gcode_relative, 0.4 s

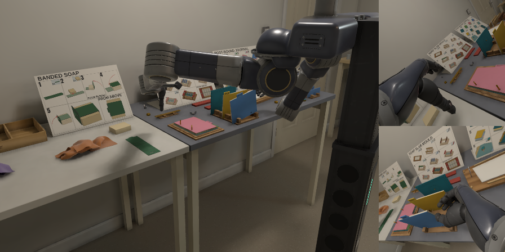R 436 -435 143, 36 83 -42, 89 -44 -11, 14, tips 15 32 125, 21 61 126, 4 61 125, -12 62 122, -28 64 109. L 644 61 193, 30 -44 -85, -48 70 -53, 96, tips 15 12 123, 21 -106 124, 4 -106 125, -13 -107 122, -28 -104 102. Base. Camera -256 995 583, 58 -72 -38, -78 -62 -2

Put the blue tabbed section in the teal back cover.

T1 G91 G1 X0.6 Y18.5 Z23.0 A-18.2 B-0.2 C6.1 S13.9
